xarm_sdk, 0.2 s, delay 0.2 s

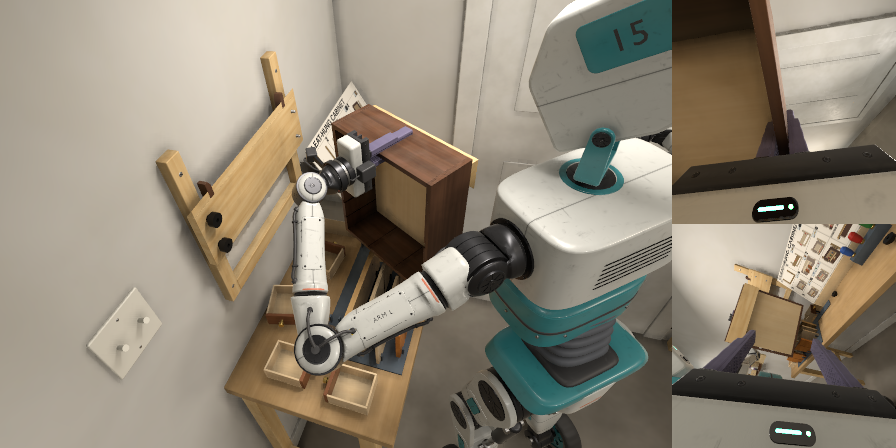R 346 -259 298, 25 96 -10, 13 -14 -98, 104. L 376 202 494, 26 -97 0, 0 0 100, 12. Base. Camera -331 587 1040, 68 -19 -70, -37 -92 -11
right.set_servo_cartesian([345.7, -258.8, 297.6, -96.0, -9.5, -13.7])
right.set_gripper_position(691)
left.set_servo_cartesian([375.6, 202.3, 494.5, 90.1, 0.2, 15.0])
left.set_gripper_position(79)
base.move(0.0, 0.0, 0.0)

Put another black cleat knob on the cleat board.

right.set_servo_cartesian([345.2, -257.9, 297.6, -96.0, -9.6, -13.7])
left.set_servo_cartesian([373.8, 203.5, 498.5, 89.7, 0.2, 15.0])
left.set_gripper_position(0)
base.move(0.0, 0.0, 7.4)
